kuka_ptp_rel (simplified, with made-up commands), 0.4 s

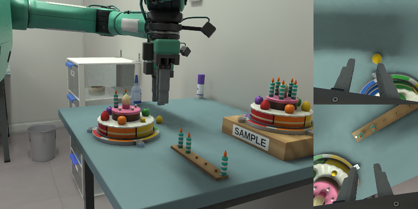R joints 120 56 -122 123 -80 75 75, 475 -265 129, 0 0 -100, -22 -97 0, 27. L joints 87 14 -93 93 87 -87 -100, 550 -37 68, 0 0 -100, 0 -100 0, 37. Torso joints 559. Camera 248 -854 260, 33 91 -23, 94 -34 3

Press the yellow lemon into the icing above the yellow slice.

R: PTP_REL {A1 -2.68, A2 7.22, A3 -1.72, A4 -10.78, A5 -2.53, A6 1.06, A7 -21.55}
L: PTP_REL {A1 -1.42, A2 -2.75, A3 -1.01, A4 -2.22, A5 -1.31, A6 1.21, A7 0.69}
